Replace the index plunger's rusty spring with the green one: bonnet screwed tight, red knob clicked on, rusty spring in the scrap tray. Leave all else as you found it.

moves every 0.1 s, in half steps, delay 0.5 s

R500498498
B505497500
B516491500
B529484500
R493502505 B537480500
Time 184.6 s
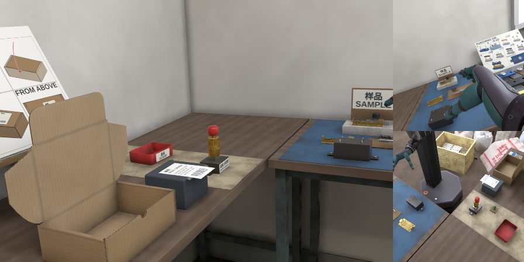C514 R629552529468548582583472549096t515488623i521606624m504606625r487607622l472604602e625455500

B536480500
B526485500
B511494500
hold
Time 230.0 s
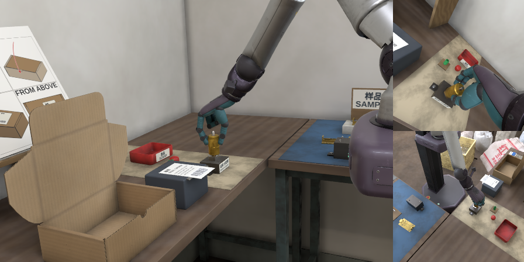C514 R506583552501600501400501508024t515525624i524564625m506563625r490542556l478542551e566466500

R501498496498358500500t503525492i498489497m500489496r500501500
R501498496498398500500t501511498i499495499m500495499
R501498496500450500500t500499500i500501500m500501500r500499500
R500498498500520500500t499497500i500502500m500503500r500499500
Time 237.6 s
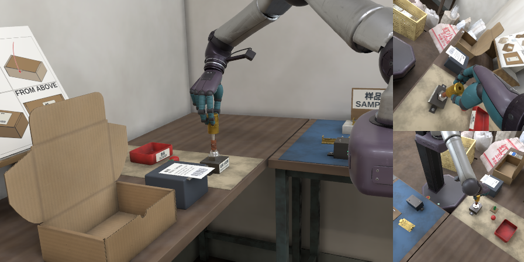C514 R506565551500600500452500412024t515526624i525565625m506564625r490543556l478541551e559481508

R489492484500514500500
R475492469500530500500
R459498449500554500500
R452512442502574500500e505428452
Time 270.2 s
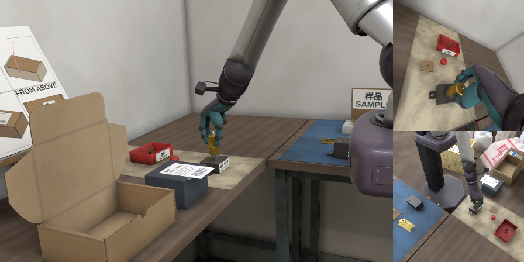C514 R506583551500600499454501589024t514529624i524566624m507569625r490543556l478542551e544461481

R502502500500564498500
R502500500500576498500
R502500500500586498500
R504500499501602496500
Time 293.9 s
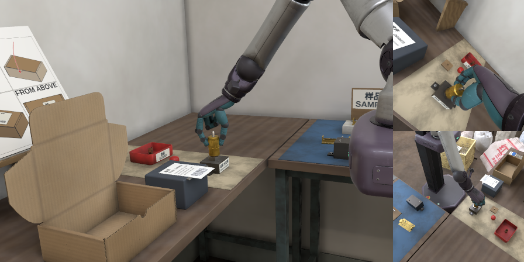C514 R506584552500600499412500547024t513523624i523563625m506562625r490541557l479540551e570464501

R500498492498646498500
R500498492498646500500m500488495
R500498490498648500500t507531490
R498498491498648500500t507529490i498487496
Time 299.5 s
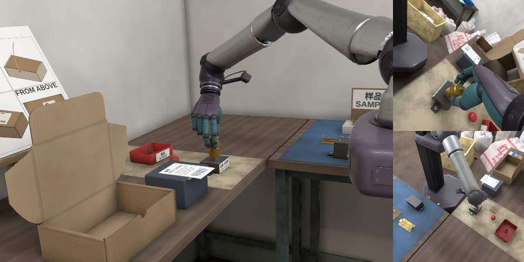C514 R506584551500600500476500403032t515521625i524568625m506568625r490540566l478539560e557497514

R501498496500522500500t504538485i498483494m499485493r500500497
R499498496500560500500t504538485i498481494m499483493r500500497l501500498e531452498
R499498496500596500500l501500498
R499498496500620500500t505538484r500500497l501500498
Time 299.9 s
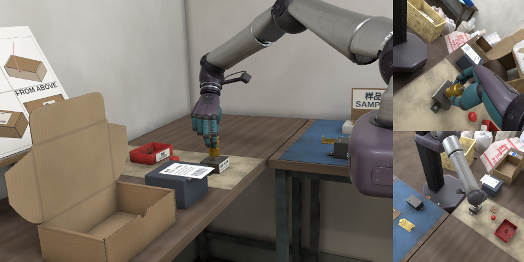C514 R506584551500600500475500403027t515523624i523565625m506565625r490540565l479539559e557497514

R499498496500628500500i497483493m499485493r500500497l500500498
R500498498500632502500
R501498496500632502500r500501497l500500498e536408458
R501498496500632502500
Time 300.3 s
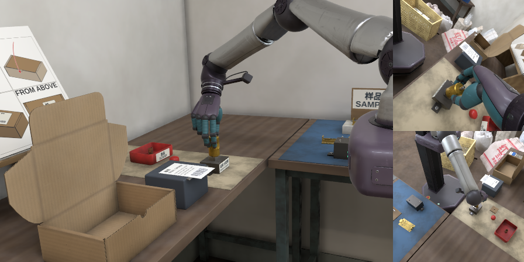C514 R506584551500600500459500409024t514525624i524564625m506563624r490540562l479539556e561492514

R501498496500632500500
R501498496500632500500r499501499l500501499
R501498496500630500500
R501498496500630498500
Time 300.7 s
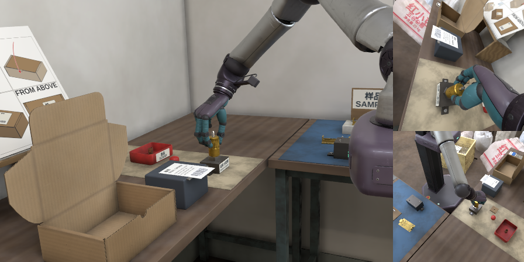C514 R506584552500600500406500466023t514525624i523563625m505563624r490540558l479540553e570476509

R501498494500628498500t507539483r500502499l500501499
R501498496502624498500e405476431
R501496496504620501500e426492451
R501498496502622500500
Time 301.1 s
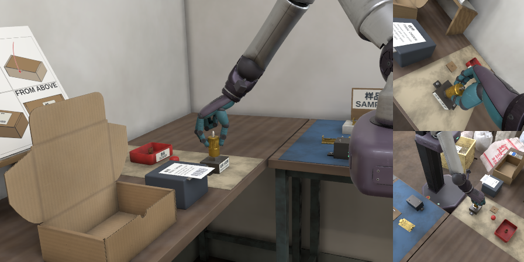C514 R506584552500600499404500529023t513525624i523563625m505563624r490541557l479540552e570465502

R501498494500624498500
R501498494498620498500
R501498494498612498500
R499498494498600500500
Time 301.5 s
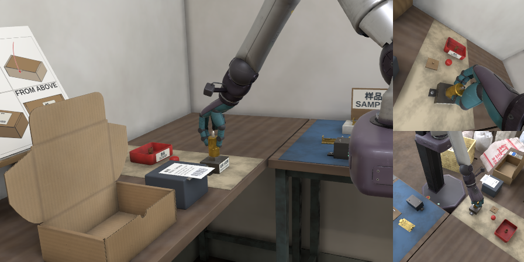C514 R506584552500600500453500588023t513525624i523564625m505564624r490543556l478541551e558461492

R499498494500588500500
R499498494500576500500t507537484i497480493
R499498494500566498500
R499498494498560500500
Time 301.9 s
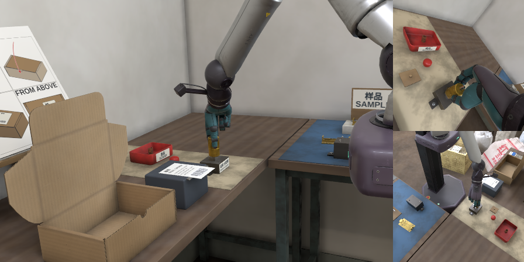C514 R506584552500600500518500598023t514526624i523564625m505564624r490543556l478541551e550465490

R501498494498558500500
R501498494498556500500
R501498494500554500500m501482492
R501498494500552500500
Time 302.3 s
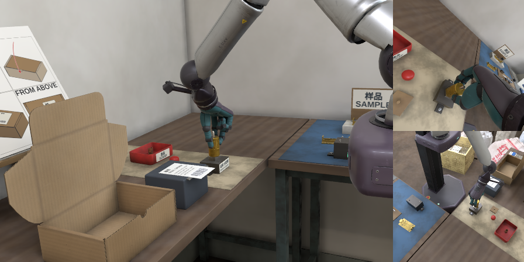C514 R506584552500600500556500583023t513527624i523565625m505565624r490543556l478541551e545471492

R501498494500550500500
R501498494498546500500t512536485
R501498494498538500500
R501498494498526502500t515536484
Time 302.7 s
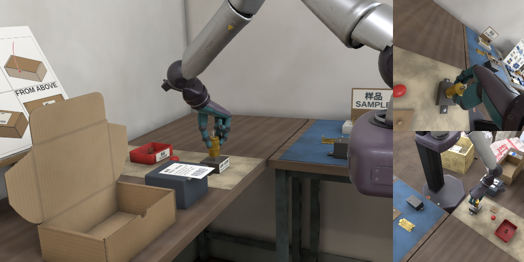C514 R506584552500600500579500561023t511527624i523565625m505565625r490543556l478541551e542476494

hold
hold
Rt517537484m497480491
hold
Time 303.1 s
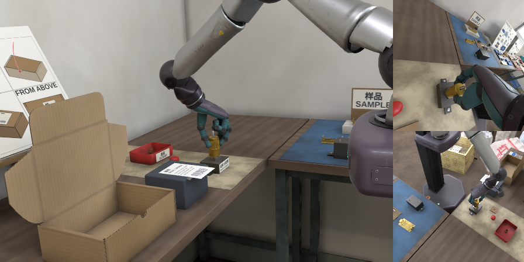C514 R506584552501600500593499537023t509527623i523564625m508566625r490543556l478541551e540481496

R500498498500500500500t519537484
hold
hold
hold
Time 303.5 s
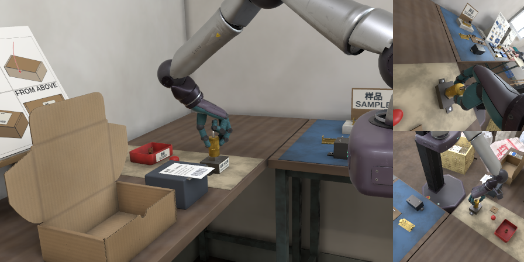C514 R506584552500600500595500532023t508527623i524564625m508566625r490543556l478541551e539482496

Rt520537483i497480492
R500498498500500500500
hold
hold
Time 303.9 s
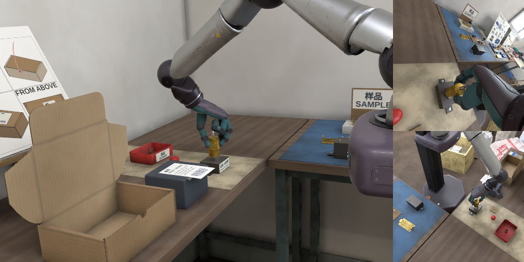C514 R506584552500600500594499533023t509527623i524564625m507565625r490543556l478541551e539482496

hold
R500498498500500502500t513524492i497487495m499489495
R499498496500496502500t502504499i499498499m500498499
R499498496500494502500t500498500i500502500m500502500
R501496496500494500500t500496500i500503500m500503500
R501486496500496500500t501492500i500507500m500507500r500499501l500499501
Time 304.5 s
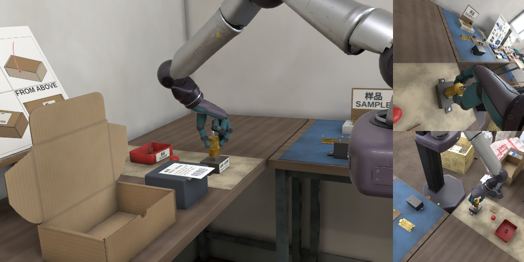C514 R507584552501600500594499534023t511527624i525564625m507565625r490543556l478541551e539482496

R500474498t503491501i499509500m500510500r500499502l501498503
R502458498t503495501i498509500m500506500r500498506l501498505
R500446502500498500500i499503500r500499504
R480436508503488505500t502501500r500499507
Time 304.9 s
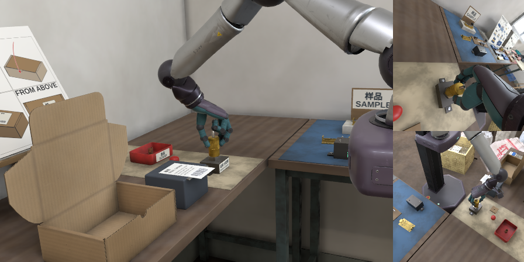C514 R506584551500600500593500537029t511524623i525568625m506569625r490543556l478541551e540481496

R456428518509476508500i500498500l500500502
R430424527512464512500
R412426532515454515500r500500502l500500502
R404448537519446518500
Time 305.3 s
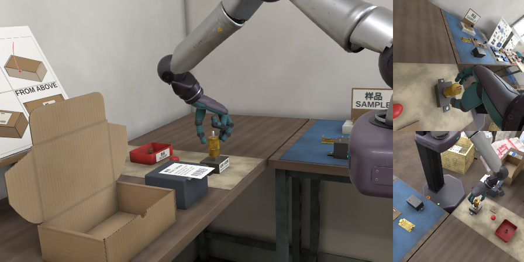C514 R506577551500600500592500539044t514518624i524577625m507576625r490541561l479539556e541478495

R401478540521440520500l500500502
R414532535523438521500e489506496
R432578526521440520500e484520501
R450608517519444520500
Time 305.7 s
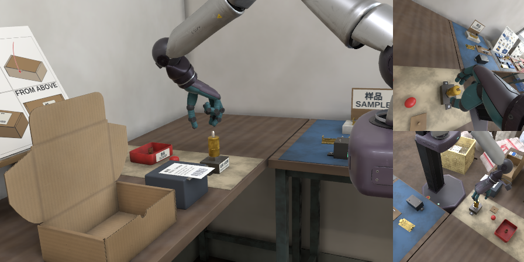C514 R494566556493600506582503557042t515518624i524575625m507576625r490541566l478539558e542473492

R463614511517452517500
R478608506512464514500
R489592502508476510500
R498570498505486507500
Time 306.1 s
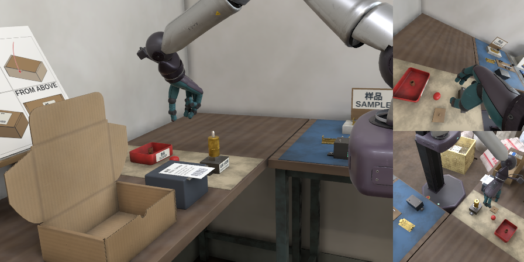C514 R480571562479597512559502581042t515518624i524575625m506576625r490540566l478539559e541474491

R501548496
R502528498
hold
hold
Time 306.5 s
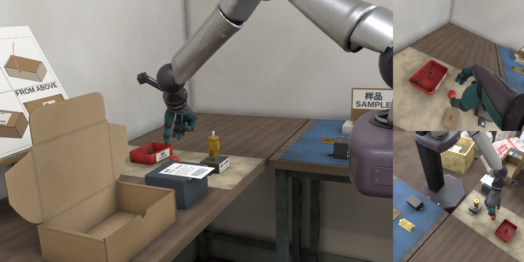C514 R476586564470595513542500591042t515518624i524575625m506576625r490540566l478539559e537480492

hold
hold
hold
hold
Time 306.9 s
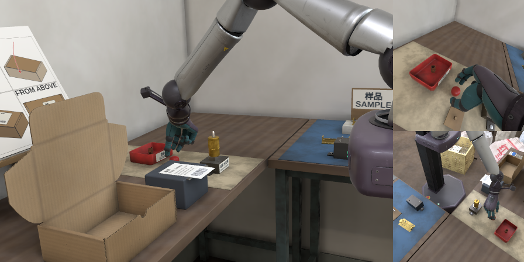C514 R475592563468594514539500592042t515518624i524575625m506576625r490540566l478539559e535483493

R504500501
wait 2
R507514505t500503500i500499500m500499500l501500500
R511526508t501510498i500496499m500496499r500500498l501500499
R510536510t500504500i500498500m500498500r500500499l501500500
R507536505t500498500i500500501r500499500
R504526501i500502501m500501501r500500501l500500501
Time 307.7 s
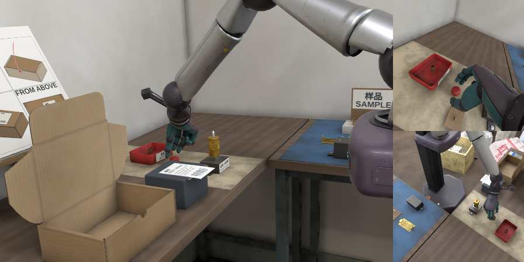C514 R476593564468594514539500592042t515518624i524575625m506576625r490540566l478539559e535484493

R502514498i500501500
hold
Rt500504501i500494500m500495500
Ri500495500
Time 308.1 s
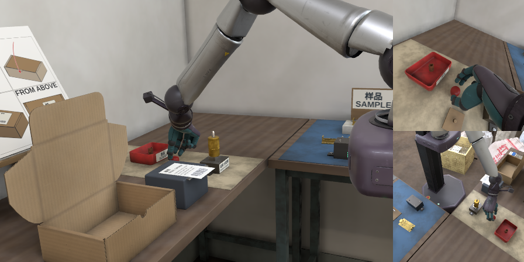C514 R477597565468594514540500592035t515523624i524573625m506573625r490540565l479539559e534487494

Rt500505500i500495500m500494500
Rt500505500i500494500m500495500
Rt500506500m500495500
Ri500494500m500494500
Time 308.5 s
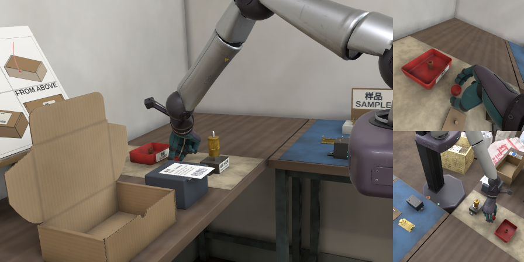C514 R477599565468594514539500592039t515520624i524574625m507574626r490540566l479539560e534488494

Rt500507498i499496499m500497499
Rt502522493i498489497m499490496r500500498l500500498
Rt504535485i497483493m499484492r500500497
Rt505539482i497480492m499482491l501500497
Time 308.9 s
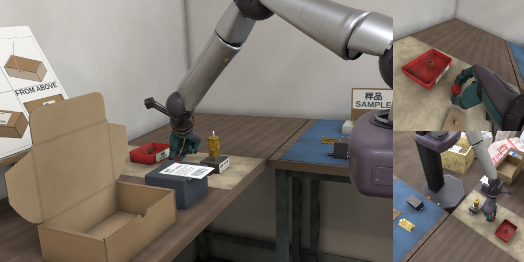C514 R477599565468594514540500592027t515525625i524567626m506567626r490540566l479539560e534488494

Ri497479492m499481491r500500497l501501497
Rr500500497
Rt504537483r500500497l500500498
Ri498478492r500500497l500500498
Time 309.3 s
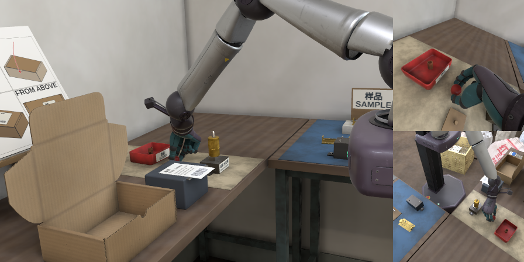C514 R477599565468594514540500592022t515528624i523565626m506565625r490540564l479539558e534488494

hold
Rt503537483r500501497l500501498
hold
R502494498
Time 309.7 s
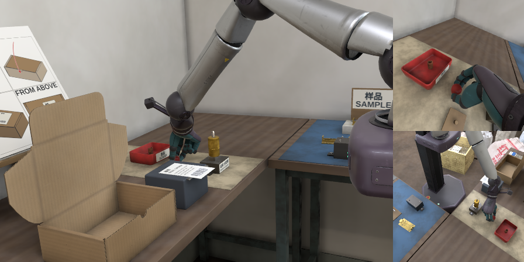C514 R477599565468594514540500592021t516529624i523565626m505564625r490540561l479540555e534488494

R502486498r499501498l500501498
R505466497
R511442494
R520414490r500502499e530432483
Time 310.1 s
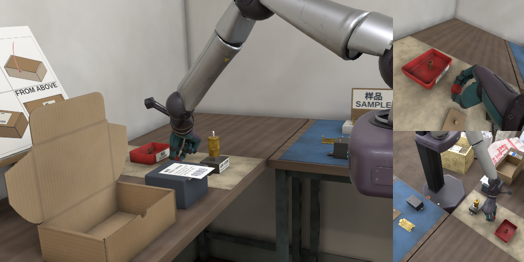C514 R477599565468594514540500592021t515529624i524565626m505564625r491541558l479540553e534488494

R532390484e541410475
R547380476e553398467
R567382468e562394461
R585398461
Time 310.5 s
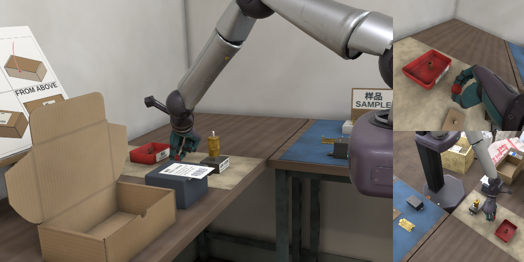C514 R478595565468594514540500592021t515529624i524565626m505564625r490542556l478541551e535485494

R598418453
R601446452
R596474455
R576498463
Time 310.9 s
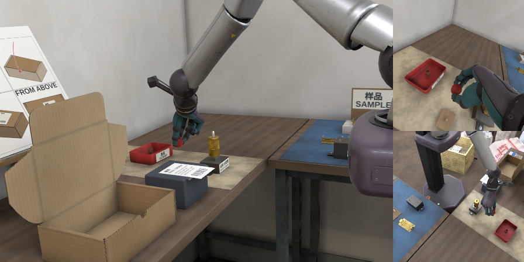C514 R484577562468594514540500592021t515529624i524565626m505564625r490543556l478541551e543469489

R552514473
R530516483
R514512492
R509506498
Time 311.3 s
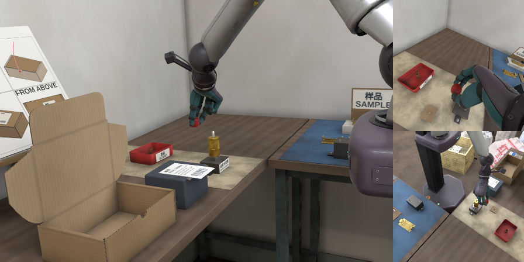C514 R498567556468594514540500592021t515529624i524565626m505564625r490543556l478541551e553455481

R504502499
hold
hold
hold
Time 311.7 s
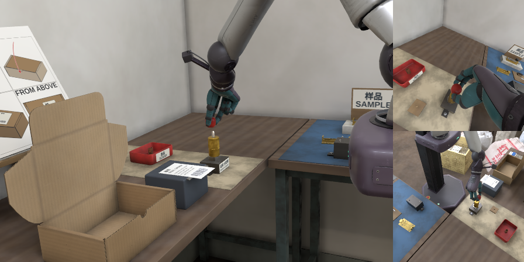C514 R506569551468594514539500592021t515529624i524565626m505564625r490543556l478541551e554453479

R502502498
R503506496t503537483i496477491
R503510496
R501512496
R500512498
R500512498
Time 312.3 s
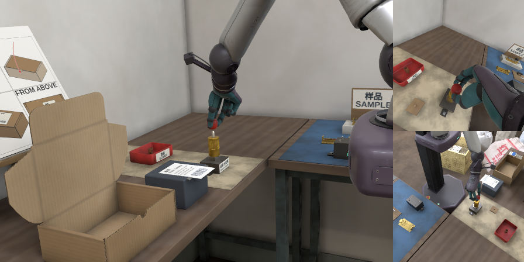C514 R507569551468594514540500592021t515529624i524565626m505564625r490543556l478541551e554453479

hold
hold
hold
hold
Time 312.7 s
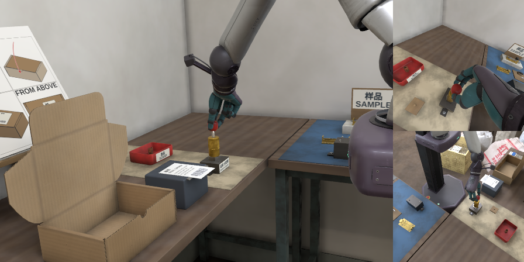C514 R507571551468594514540500592021t515529624i524565626m505564625r490543556l478541551e553454479

R500506498
R500514498
R500518498
R502518498
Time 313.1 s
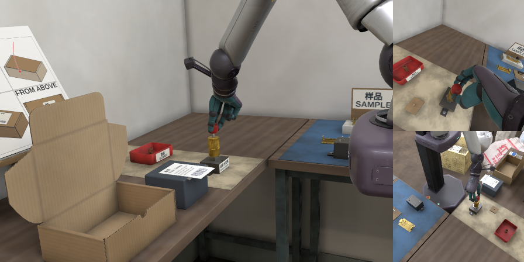C514 R507572551468594514540500592021t514529624i524565626m505564625r490543556l478541551e552455480

R502518498
R503520496
R501522496
R501518496
R501512496t505538483i497479493
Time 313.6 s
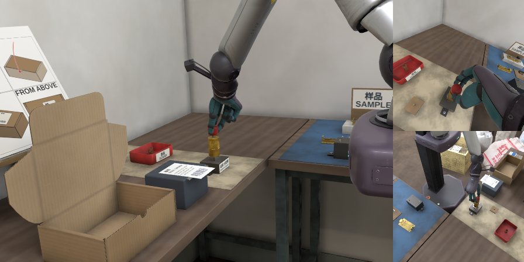C514 R507574551468594514540500592021t514529624i524565626m505564625r490543556l478541551e551456480

R501506496
R501500496
R500494498
R500490498
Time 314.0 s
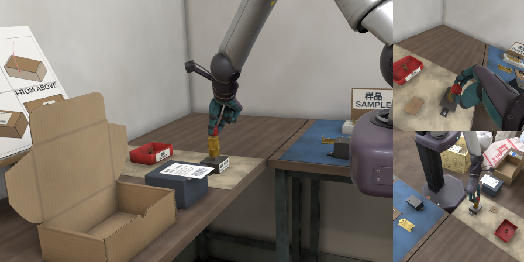C514 R507574551468594515540499592021t515529624i524565625m505564625r490543556l478541551e551456480

R500488498
hold
hold
hold
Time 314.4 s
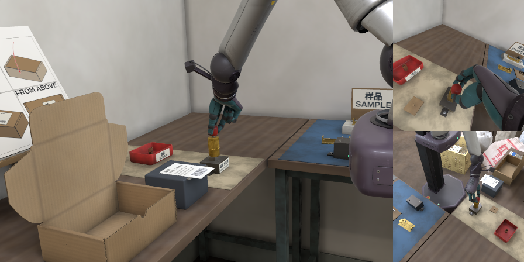C514 R507574551468594514540500592021t515529624i525565626m505564625r490543556l478541551e551456480

R500498498t504529489i497484495m500485494
R500500498t501510497i499494498m500495498
R500502498t500499500i500501500m500501500
Rt500497500i500503500m500503500
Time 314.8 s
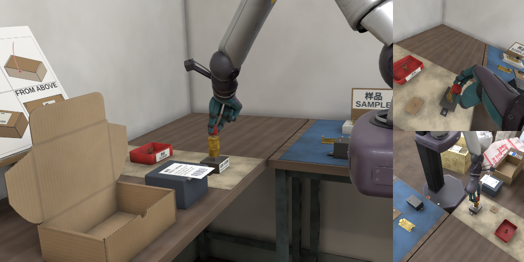C514 R507573551468594514540500592021t514529624i524565626m505564625r490543556l478541551e552455480

Rt500496500i500505500m500504500
Rt501486500i500514499m500514500r500498504l500500503
R502498498t501489500i499512499m501516499l500499503
Rt501493500i499507499m501509499r500498507l501498506
Ri499500500m501500500l500499504
R502496498t500495500i500504500m501502500r500500502l500500503
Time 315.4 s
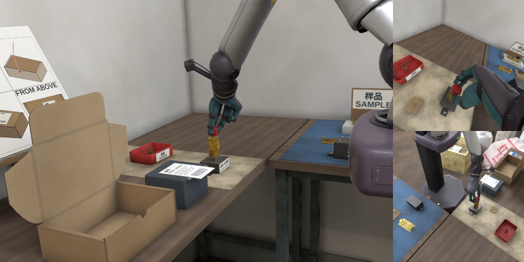C514 R507574551468594514539500592028t514526624i524568626m505568625r490543556l478541551e552455480

R502480498t500485500i500514500m501513500r500500502l500500502
R502460498m500513500r500500502
R510436492500496500500
R518418479500492498500i500503500r500500502l501500501
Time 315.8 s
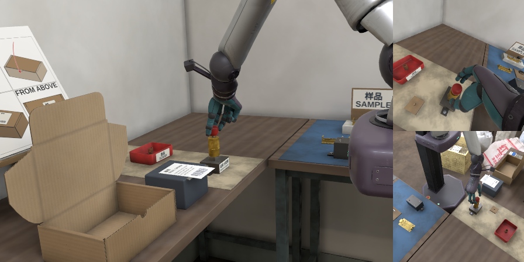C514 R507574551468594514539500592049t515515624i523579625m506580625r490541563l478540557e552455480

R532412461498486498500m500501500
R541412447498482498500r500499501
R544422441498482498500l500499501
R541434445498484498500
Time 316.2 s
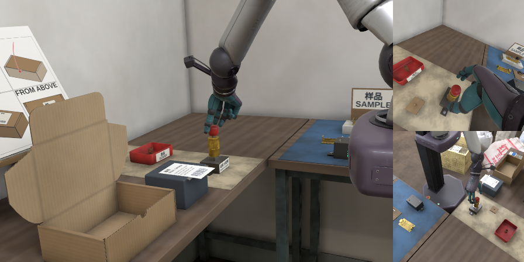C514 R507569551468594514539500592076t515501624i524592625m506593625r490541564l478540558e555453478

R533450455498488498500
R526464468500492498500
R516478481
R508490489500498500500
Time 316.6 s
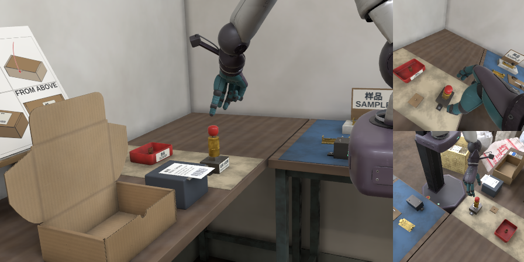C514 R513553542468594510530500595078t515500624i524593625m506593625r490540566l479539559e567443469

R503496496
hold
hold
hold
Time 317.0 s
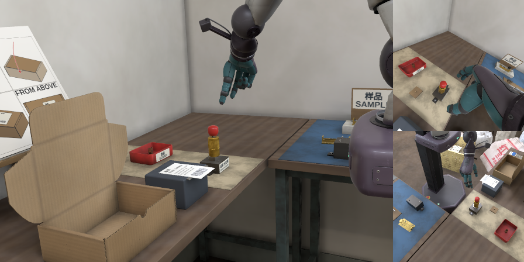C514 R517548537469595509526500597078t515500624i524593625m506593625r490540566l479539560e574438462

hold
hold
hold
hold
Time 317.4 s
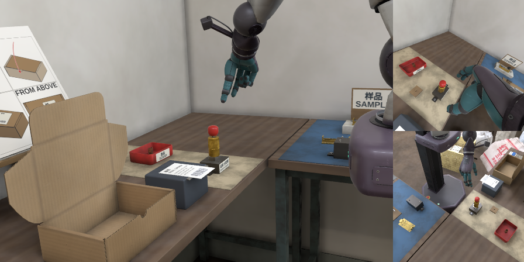C514 R517548537469595508526500597078t515500624i524593625m506593625r490540566l479539560e574438461

hold
hold
hold
hold
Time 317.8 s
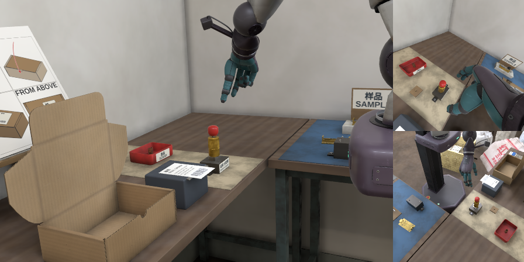C514 R517547537469595508526500597078t515500624i524593625m506593625r490540566l479539560e574438461

hold
hold
